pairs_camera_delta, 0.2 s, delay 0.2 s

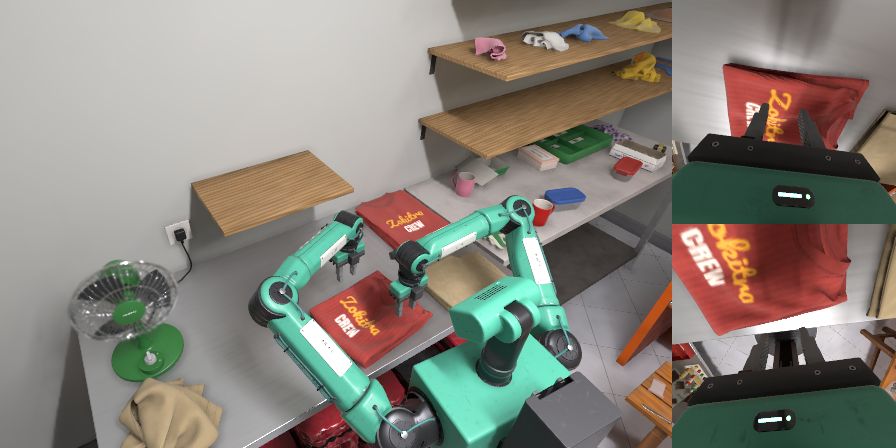R 211 256 1283, 0 80 60, 82 -35 46, 44. L 34 166 1393, -1 79 61, 80 -36 49, 44. Base. Camera 1974, 1 -79 -61

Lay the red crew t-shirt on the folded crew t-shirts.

R: position x=-10 y=+6 z=-8 rotation rx=+0.3 ry=+14.6 rz=+10.8 | L: position x=-11 y=+3 z=-5 rotation rx=-0.3 ry=+0.4 rz=-1.7 | base forward=+0 left=+0 turn_left=+0.0
